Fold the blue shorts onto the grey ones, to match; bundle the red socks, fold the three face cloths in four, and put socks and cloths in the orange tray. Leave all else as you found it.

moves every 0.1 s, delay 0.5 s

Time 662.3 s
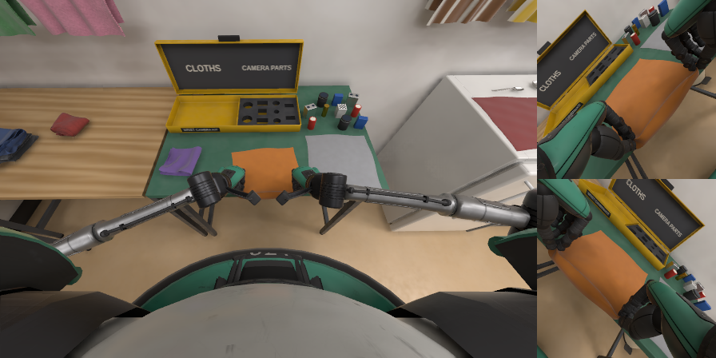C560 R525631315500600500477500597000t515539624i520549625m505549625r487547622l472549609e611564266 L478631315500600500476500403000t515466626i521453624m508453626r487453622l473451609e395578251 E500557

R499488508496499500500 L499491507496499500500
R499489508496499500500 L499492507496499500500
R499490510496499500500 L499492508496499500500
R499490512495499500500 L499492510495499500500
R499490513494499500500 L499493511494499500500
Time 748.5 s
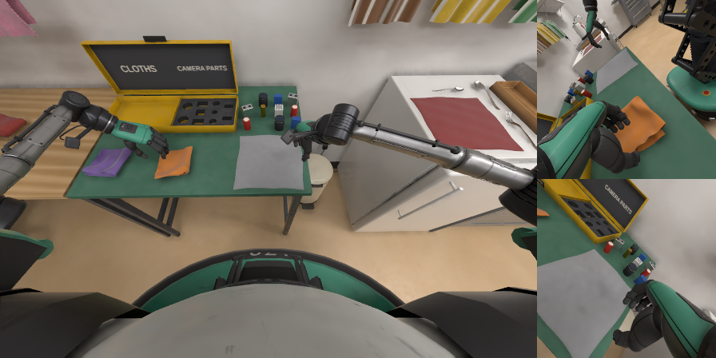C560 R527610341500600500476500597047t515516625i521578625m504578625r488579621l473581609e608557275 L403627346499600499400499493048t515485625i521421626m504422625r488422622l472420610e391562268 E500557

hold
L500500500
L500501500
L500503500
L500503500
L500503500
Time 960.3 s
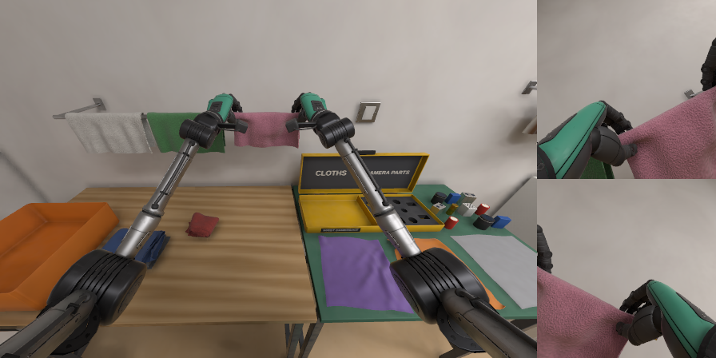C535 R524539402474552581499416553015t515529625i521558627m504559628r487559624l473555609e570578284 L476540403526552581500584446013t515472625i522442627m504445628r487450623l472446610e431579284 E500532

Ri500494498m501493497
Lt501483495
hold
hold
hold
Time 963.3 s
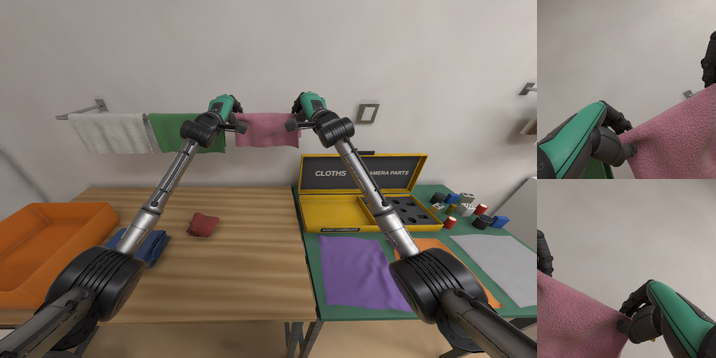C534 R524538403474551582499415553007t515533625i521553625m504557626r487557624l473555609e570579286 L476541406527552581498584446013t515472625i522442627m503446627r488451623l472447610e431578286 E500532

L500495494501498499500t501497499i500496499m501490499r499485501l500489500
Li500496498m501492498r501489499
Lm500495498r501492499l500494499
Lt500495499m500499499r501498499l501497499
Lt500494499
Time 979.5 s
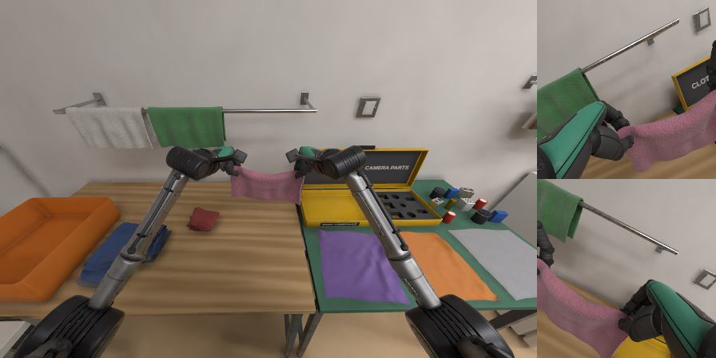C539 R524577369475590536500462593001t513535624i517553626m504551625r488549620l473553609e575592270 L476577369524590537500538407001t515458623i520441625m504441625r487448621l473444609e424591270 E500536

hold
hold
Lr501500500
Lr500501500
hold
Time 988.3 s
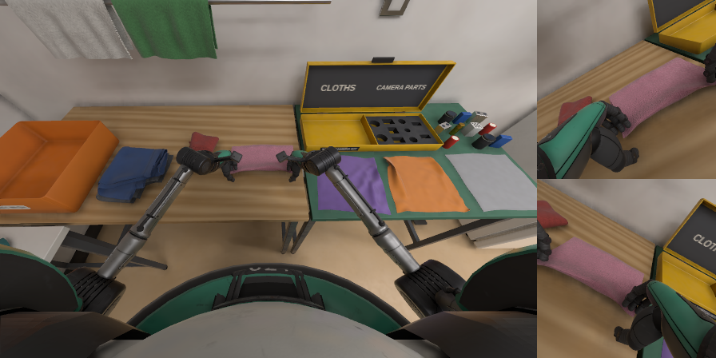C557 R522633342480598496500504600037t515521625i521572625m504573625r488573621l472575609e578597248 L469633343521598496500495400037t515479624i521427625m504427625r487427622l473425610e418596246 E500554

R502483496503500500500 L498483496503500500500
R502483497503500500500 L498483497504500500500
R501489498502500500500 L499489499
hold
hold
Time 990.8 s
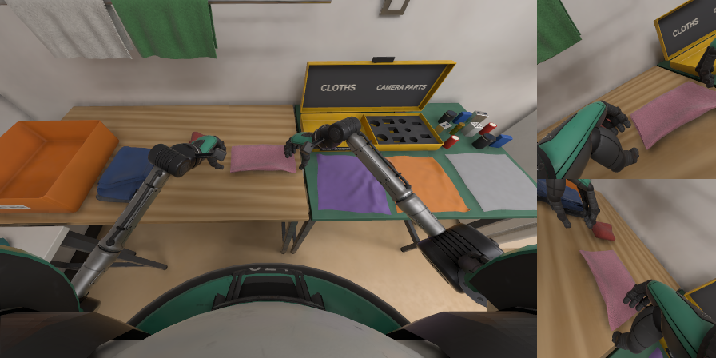C557 R525622350492599493436500576052t515513625i521580625m504580625r488580621l473583609e588586265 L462613344521595521500521402037t515479624i521427625m504427625r487427622l473425610e411593238 E500554

R500501510503484500500 L498490502506500500500
R499502510503485500500 L499490502505500500500
R499502509502485500500 L499490502505500500500
R499502508502485501500 L499491502506500500500
R499502508502486501500 L499492502505500500500
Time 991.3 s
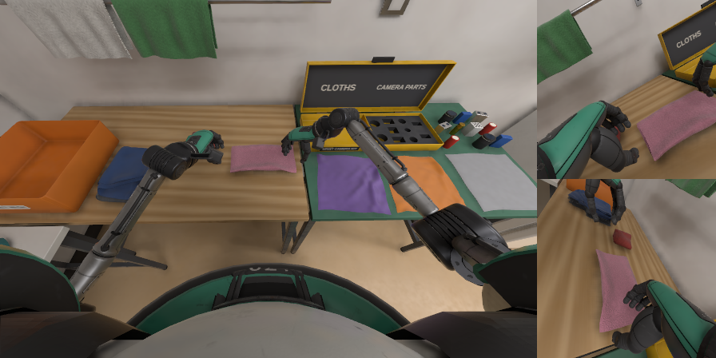C557 R525622355496600495415499552052t515513625i521580625m504580625r488580621l473583609e586582273 L461608346521593531500532405037t515479624i521427625m504427625r487427622l473425610e410593235 E500554

R500503508502488501500 L500492501505500500500
R499503508502489501500 L500492501505500500500
R499503507502489501500 L500492501504500500500
R499502507502490500500 L499493501504500500500
R499502506501491500500 L500494501504500500500
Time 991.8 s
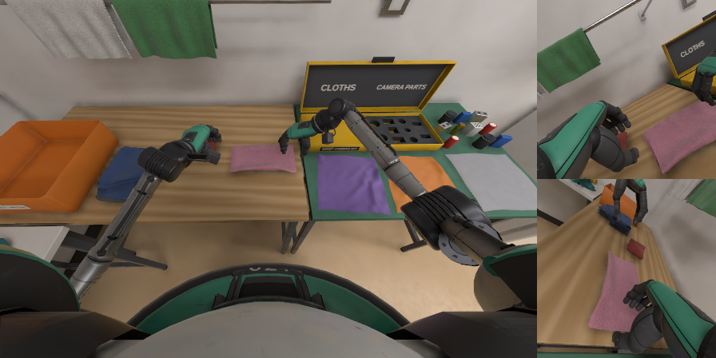C557 R524624360496600498404497527052t515513625i521580625m504580625r488580621l473583609e580578280 L460603347521589540500541409037t515479624i521427625m504427625r487427622l473425610e410593234 E500554

R499502505501492501500 L500495501503500500500
R500501503 L500496500502500500500
R501500502500498500500
R500499500
hold
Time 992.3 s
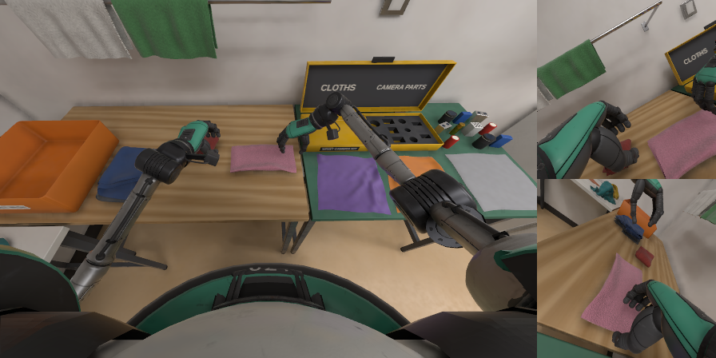C557 R524625364495600500400495508052t515513625i521580625m504580625r488580621l473583609e574574286 L460599348521586547500548412037t515479624i521427625m504427625r487427622l473425610e410593232 E500554

hold
hold
R501500500 B500501500
R503500499 L500500500 B501502500
R504500499 B501504500
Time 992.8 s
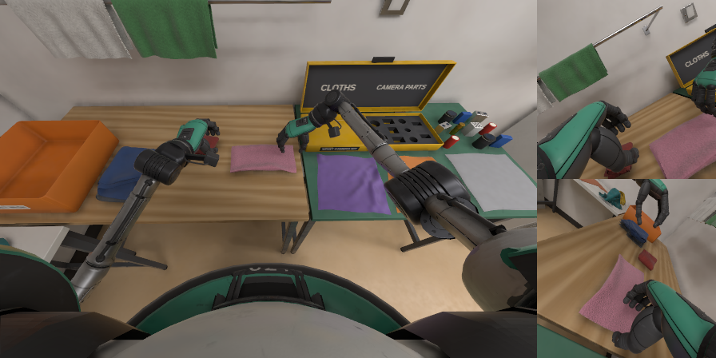C557 R524626365495600500400495503052t515513625i521580625m504580625r488580621l473583609e572572288 L460598348521585549500550413037t515479624i521427625m504427625r487427622l473425610e411593232 E500554

R505500499 B501506500
R507500498 B502507500
R509499497 B502508500
R510499498 B502510500
R512500497 B503511500
R512500496 B504512500
R513500497 B503514500
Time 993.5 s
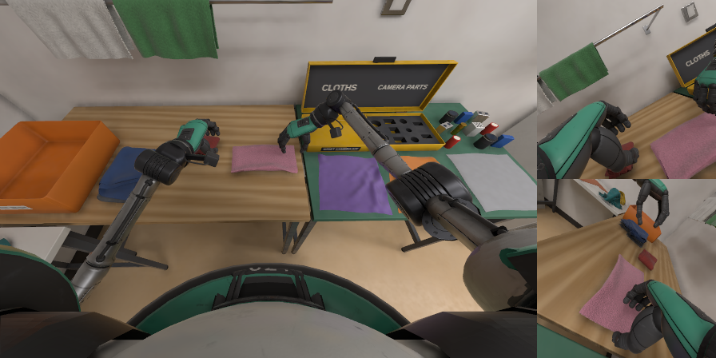C557 R526626364495600500400495503052t515513625i521580625m504580625r488580621l473583609e574573287 L460598348521585549500550413037t515479624i521427625m504427625r487427622l473425610e410594232 E500554

R514500497 B503515500
R515499496 B504515500
R515499495 B504515501
R517500496 B504516501
R517501496 B504516500
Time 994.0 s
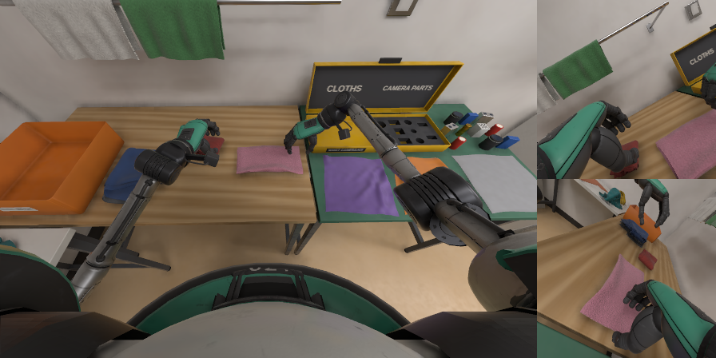C557 R532626363495600500400495503052t515513625i521580625m504580625r488580621l473583609e577574285 L460598348521585549500550413037t515479624i521427625m504427625r487427622l473425610e410593232 E500554

R516500496 B504517500
R515499496 B504517500
R515499495 B504516500
R516500496 B504515500
R516501496 B504515500
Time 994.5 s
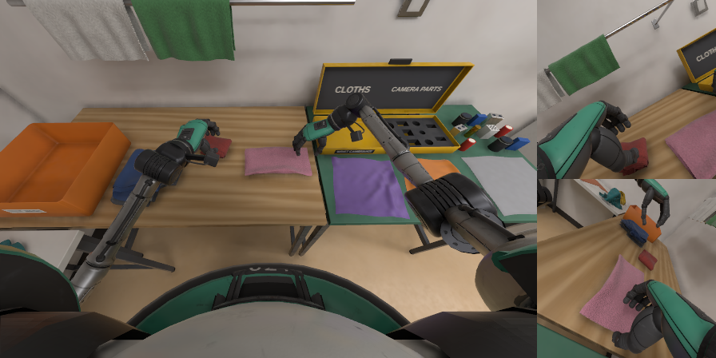C557 R540626361495600500400495503052t515513625i521580625m504580625r488580621l473583609e582574282 L460598348521585549500550413037t515479624i521427625m504427625r487427622l473425610e410593232 E500554

R515500496500501500500 B504514500
R513499497 B504513500
R512499497 B503512500
R511500497 B503512500
R510500497 B502510500
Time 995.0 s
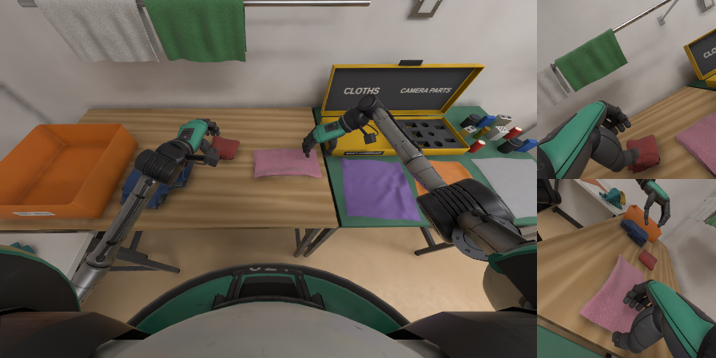C557 R548626359495600500400495503052t515513625i521580625m504580625r488580621l473583609e587574280 L460598348521585549500550413037t515479624i521427625m504427625r487427622l473425610e410593232 E500554

R508500498 B502508500
R507500498 B502507500
R507500498 B502506500
R504500499 B501504500
hold
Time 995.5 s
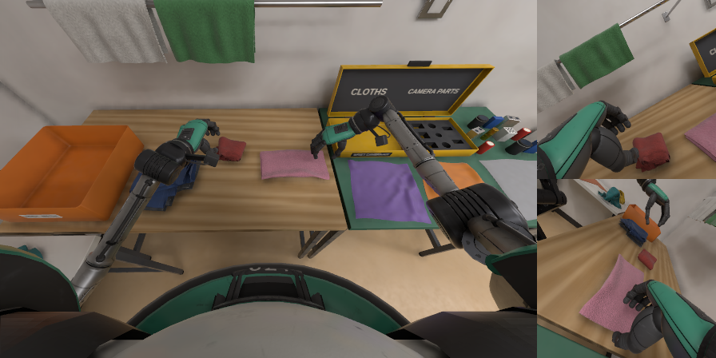C557 R555626357495600500400495504052t515513625i521580625m504580625r488580621l473583609e590574277 L460598348521585549500550413037t515479624i521427625m504427625r487427622l473425610e410593232 E500554

R501499499
hold
hold
hold
hold
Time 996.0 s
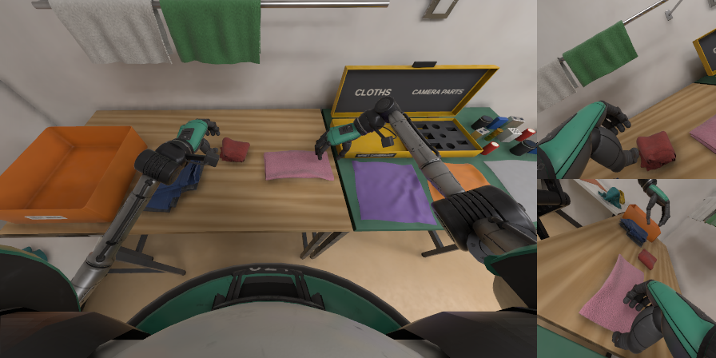C557 R558626356495600500400495504052t515513625i521580625m504580625r488580621l473583609e592574276 L460598348521585549500550413037t515479624i521427625m504427625r487427622l473425610e411593231 E500554

hold
hold
hold
hold
hold
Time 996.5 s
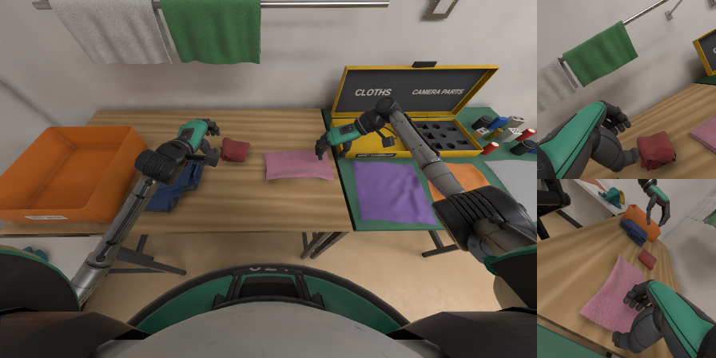C557 R558626356495600500400495504052t515513625i521580625m504580625r488580621l473583609e592574276 L460598348521585549500550413037t515479624i521427625m504427625r487427622l473425610e411593232 E500554

R496514500500498500500
R492527501500497501500
R493522501500497501500
hold
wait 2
R500500499
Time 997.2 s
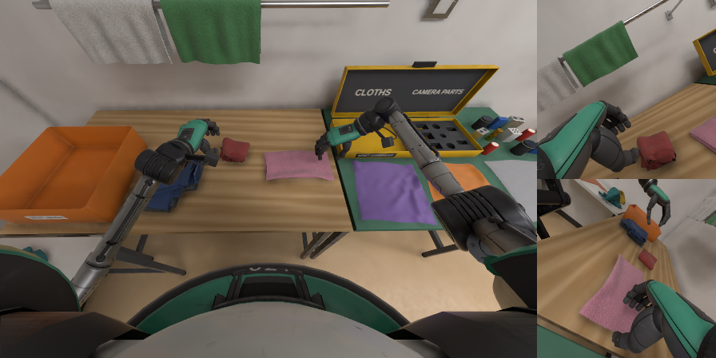C557 R557630356494600500400494502052t515513625i521580625m504580625r488580621l473583609e589575278 L460598348521585549500550413037t515479624i521427625m504427625r487427622l473425610e411594232 E500554

R500501500
R500502500
R500503500
R500503499
R500503499
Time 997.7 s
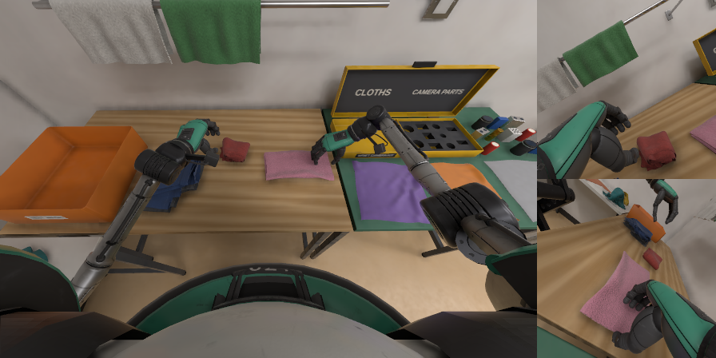C557 R556633356494600500400494500052t515513625i521580625m504580625r488580621l473583609e588575278 L460598348521585549500550413037t515479624i521427625m504427625r487427622l473425610e411594232 E500554

R500504499500501500500
R500504500
R500502500
R500501500
hold
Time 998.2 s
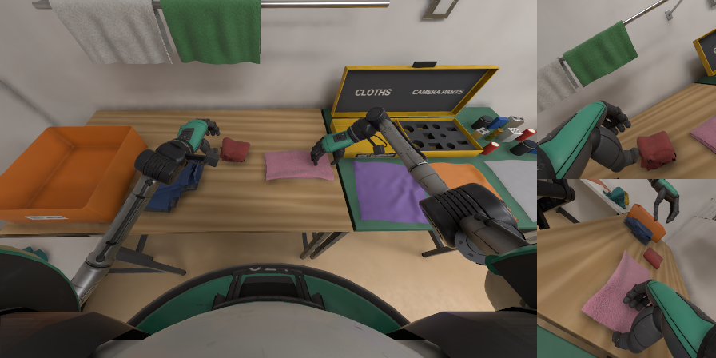C557 R556635356494600500400494500052t515513625i521580625m504580625r488580621l473583609e588576278 L460598348521585549500550413037t515479624i521427625m504427625r487427622l473425610e411593232 E500554

hold
Rm501501501
hold
R500501500
R500502500
R500503500i501500500m500501500
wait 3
R500503499i500501500
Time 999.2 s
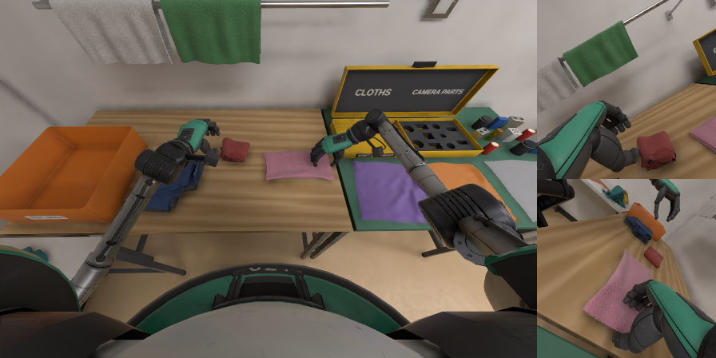C557 R556636356494600500400494501052t515513625i521580625m504580626r488580621l473583609e587576278 L460598348521585549500550413037t515479624i521427625m504427625r487427622l473425610e411594232 E500554

hold
Rm499501501
hold
Ri500501500
Rt500501500
Rt500503500i500498500m500498500r500497500l500496500
R500503500500500501500t500505500i500495500m500495500r500495500l500494500
R500503500500500502500t500505500l500494500
Rt500505500i500495500m500495500r500495500l500494500
R498504499i500495500m500495500r500495500l500494500
R496504499t500505500i500495500m500495500r500495500l500494500
R496503499t500505500i500495500m500495500r500495500l500495500
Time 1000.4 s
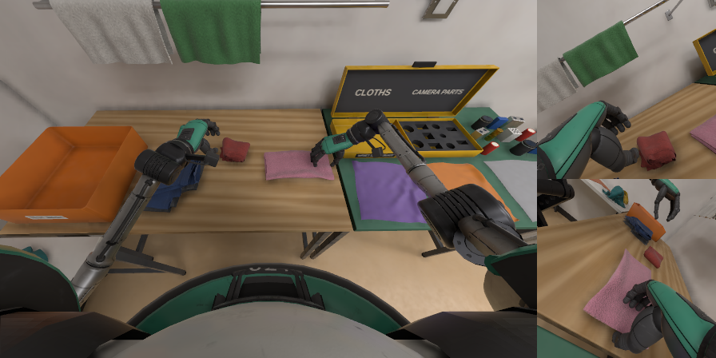C557 R556636356493600501400493501051t515514625i521580625m504580625r488579621l473581609e587576278 L460598348521585549500550413037t515479624i521427625m504427625r487427622l473425610e411594232 E500554

R496503500t500506500i500495500m500495500r500496500l500495500
R496503500t500506500i500495500m500495500r500495500l500495500
R496503499t500506499i500495500m500495500r500496500l500495500
R497503499t500506499i500496500m500496500r500496500l500495500
R497503500t500506499i500496500m500496500r500496500l500495500
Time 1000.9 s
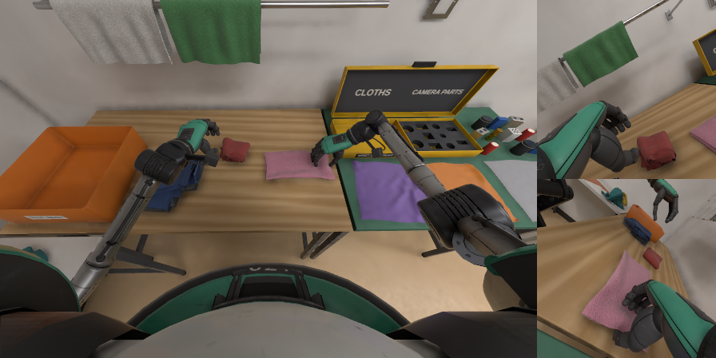C557 R555636356492600501400492501041t515516625i521572625m504572625r488571621l473571609e587576278 L460598348521585549500550413037t515479624i521427625m504427625r487427622l473425610e411594232 E500554

R497503500t500504500i500496500m500496500r500496500l500495500
R496503499499500499500t500504501i500496501r500496500l500495500
R496503499t500504501i500496501m500497501r500496500l500495500
R496504500t500505500i500496500m500497501r500496500l500495500
R496504499t500507500i500494500m500497501r500496500l500495500
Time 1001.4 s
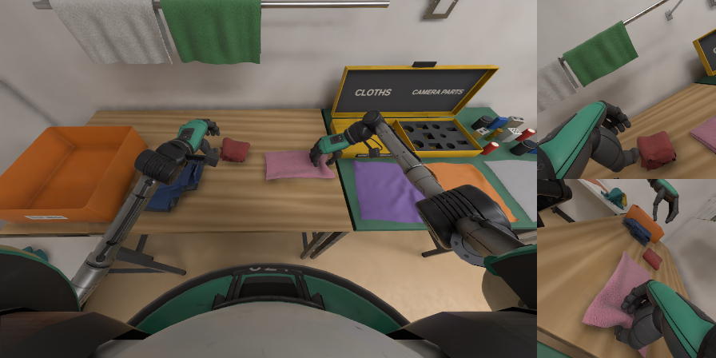C557 R553636356491600501400491501026t515524624i521565625m504565625r488565621l473564609e586577278 L460598348521585549500550413037t515479624i521427625m504427625r487427622l473425610e411593232 E500554

R496503499t500509499i500495500m500496501r500496500l500495500
R496503499t500507499i500495500m500496501r500496500l500495500
R496504499t500504498i500494499m500496500r500496500l500495500
R496504499t500504499i500493499m500495500r500496500
Rm500495500r500496500
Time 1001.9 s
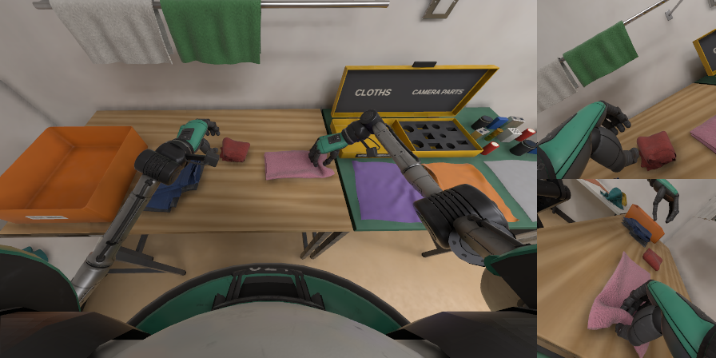C557 R551636357492600500400492501016t515527625i521558625m504559625r488558621l473556609e585577279 L460598348521585549500550413037t515479624i521427625m504427625r487427622l473425610e411594232 E500554

Rt500507499i500494499m500495500r500496500
R499504499m500495500r500496500
Rt501516497i500495498m500498499
R500503500t502527493i499491496m500496497r500498500
Rt503537488i498487494m501494496
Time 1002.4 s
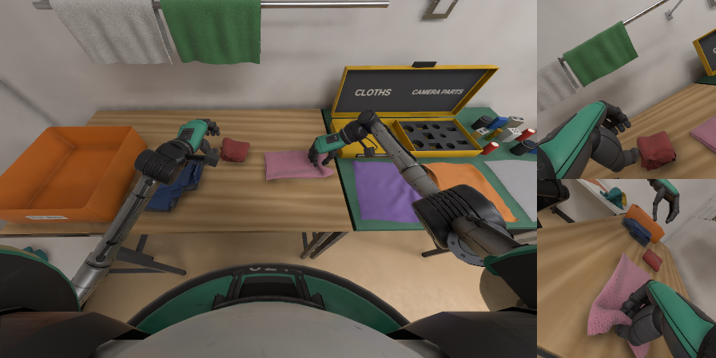C557 R549636356492600500400492501013t515524626i521552626m504553625r488552621l473549609e585577279 L460598348521585549500550413037t515479624i521427625m504427625r487427622l473425610e411594232 E500554

Rt503537487i498487494m501493497
R500503499
hold
Rt504535488i498487494
R500500500m500493497
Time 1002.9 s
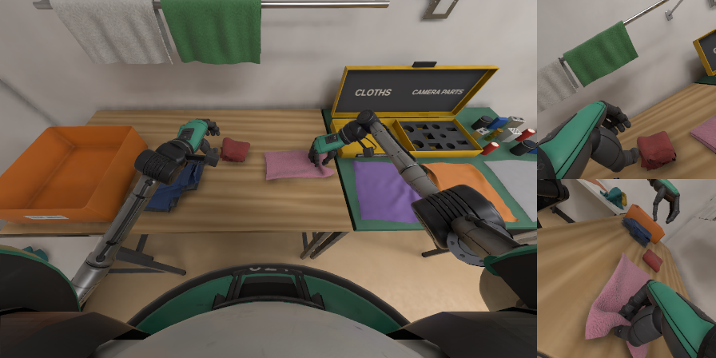C557 R549636356492600500400492501008t515525626i521547624m504550624r488548621l473549609e585577279 L460598348521585549500550413037t515479624i521427625m504427625r487427622l473425610e411594232 E500554

R499497500500500498500
R497494500500500496500i498484493
R496491500500500494500
R494487500500500494500
R492484500500500494500t504533488m501491496
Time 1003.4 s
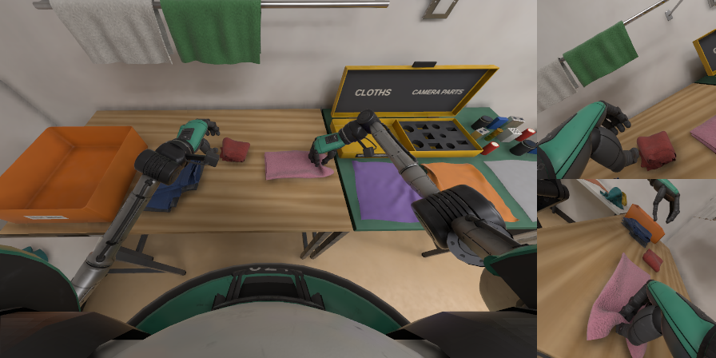C557 R549636356492600500400492501006t514528625i521548625m504550625r488547621l473549609e585577279 L460598348521585549500550413037t515479624i521427625m504427625r487427622l473425610e411594232 E500554

R491483500500500494500
R488483500500499494500
R485483500500499494500t504534487i496485493
R482485500500500494500
R481487500500500493500
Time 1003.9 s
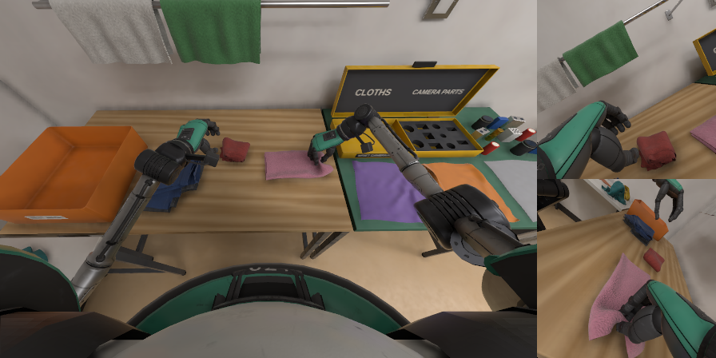C557 R547631356500600500400500501005t514530626i523548625m503550626r488547621l473549609e586576278 L460598348521585549500550413037t515479624i521427625m504427625r487427622l473425610e411593232 E500554

R479490500500500491500
R477491500500500490500
R477493500500500490500
R477496500500499490500
R476500500500499490500
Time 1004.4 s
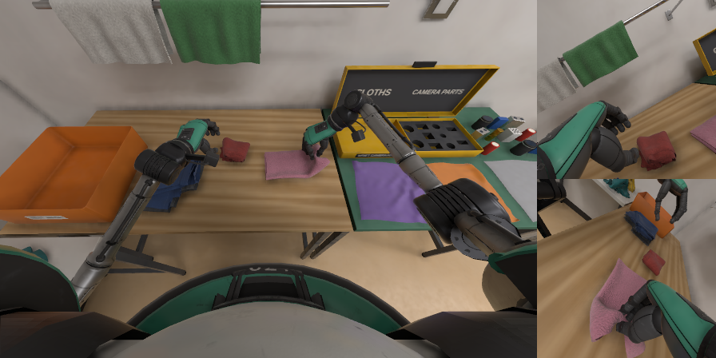C557 R540623356511599500401511501004t514530626i523549625m502549626r488547621l473549609e584574281 L460598348521585549500550413037t515479624i521427625m504427625r487427622l473425610e411593232 E500554

R477503500500500490500
R478506500500500490500
R479507500500500491500
R480508500500500491500
R481509500501500491500
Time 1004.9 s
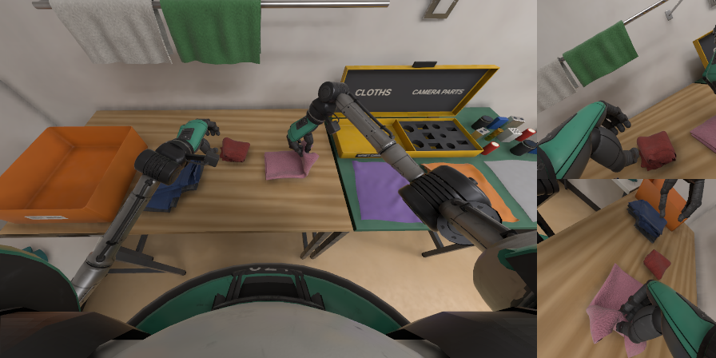C557 R529619356529596500404529500004t514530626i523548625m503549626r488547621l473549609e576572287 L460598348521585549500550413037t515479624i521427625m504427625r487427622l473425610e411594232 E500554

R483510499501499492500
R485510499500499493500
R487510500500500493500
R488510500500500494500
R490510500501500494500
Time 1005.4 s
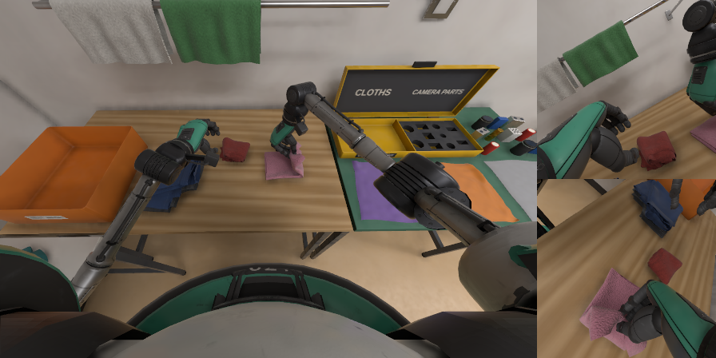C557 R518623356545589499411545500004t514530626i523548625m503549626r488547621l473549609e564570292 L460598348521585549500550413037t515479624i521427625m504427625r487427622l473425610e411594232 E500554

R492509500501500495500
R495505500
hold
hold
hold
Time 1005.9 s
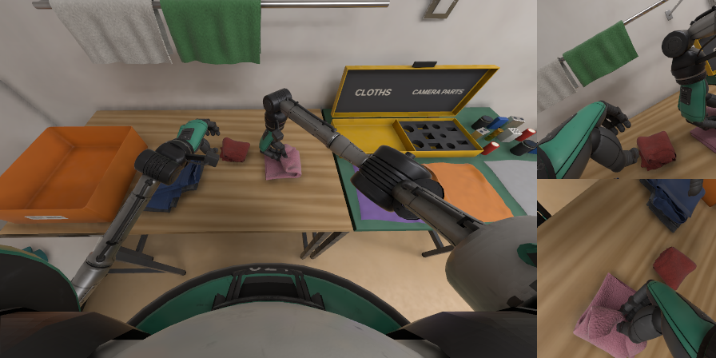C557 R511628356556583499417556500004t514530626i523548625m502549626r488547621l473549609e553567294 L460598348521585549500550413037t515479624i521427625m504427625r487427622l473425610e411594232 E500554

hold
R500499500500500504500m502492496
R501499500500500508500t503524492i497494497m501499498r499506501l498506501
R502500500499500511500t502507497i499509500m500513500r499515501l498513501
R502500500499500511500t502494499i500521501m500520500r499525502l499520501
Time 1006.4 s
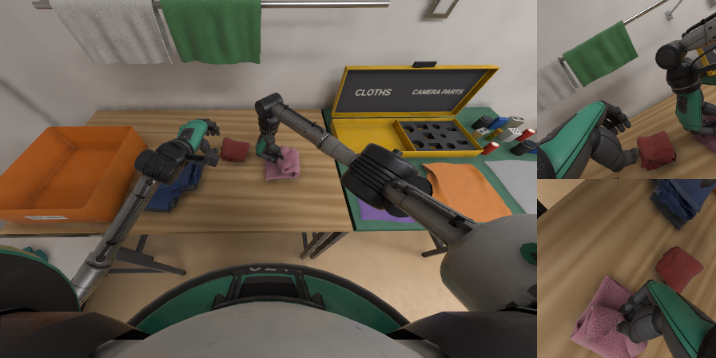C557 R510630356559581500419559500004t514530626i523548625m502549626r488547621l473549609e550567294 L460598348521585549500550413037t515479624i521427625m504427625r487427622l473425610e411593232 E500554

R501500500500500511500t502490499i499520499m501517499r500519500l501520499
R500500500500500512500t501487500i498518498m502513499r501511499l501513499
R500500500500500512500t500494500i499507499m501505500l501506499
R499500500500500512500i500501500
R497500500500500513500t500501500
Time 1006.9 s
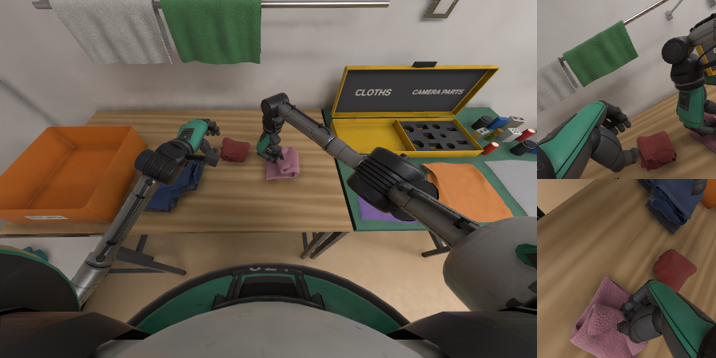C557 R510630357549587500413549500008t513533624i522555626m503557626r487556622l471557610e556570292 L460598348521585549500550413037t515479624i521427625m504427625r487427622l473425610e411593232 E500554

R496501500500500513500
R496501500500500513500
R496500499500500512500
R496499500500500512500
R496500500499500512500
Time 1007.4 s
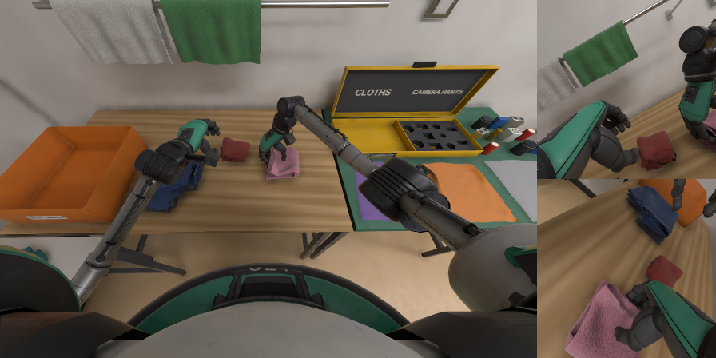C557 R508631357529596500404529500036t515521624i521573625m504572625r488572622l472573609e562574289 L460598348521585549500550413037t515479624i521427625m504427625r487427622l473425610e411593232 E500554

R496500500499500512500
R495499499500500511500
R495499499500501511500
R495499500500501510500
R495500500500500510500
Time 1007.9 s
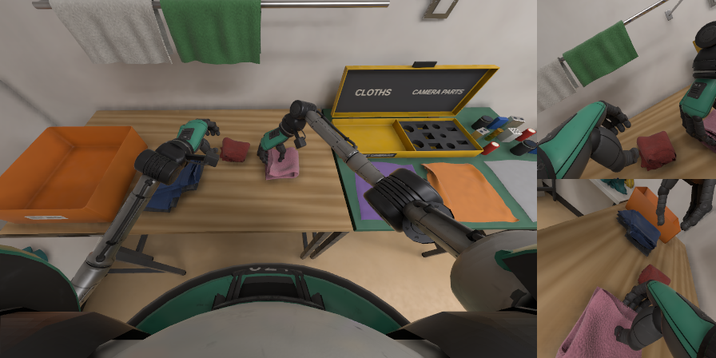C557 R505631357506600500400506500035t515522624i521572625m504572625r488572622l472573609e564577286 L460598348521585549500550413037t515479624i521427625m504427625r487427622l473425610e411593232 E500554

R494499500500500510500
R494499500500500509500
R494500500500500508500
R493500500500500508500
R493500500500500508500
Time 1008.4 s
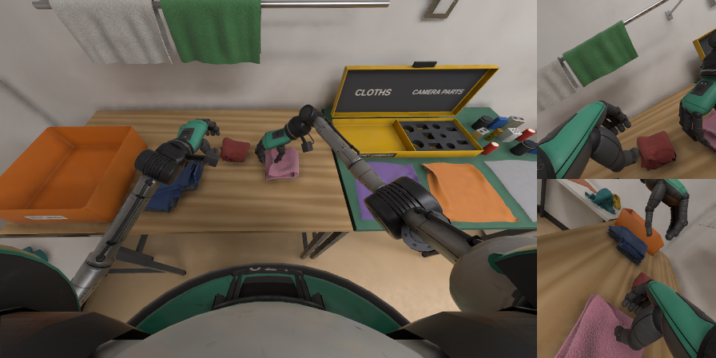C557 R502631357486599500401486500035t515522624i521572625m504572625r488572622l472573609e564580284 L460598348521585549500550413037t515479624i521427625m504427625r487427622l473425610e411593232 E500554

R493500500500500508500
R493500500500500507500
R492500499500500506500
R492499499500500505500
R491498500500500504500
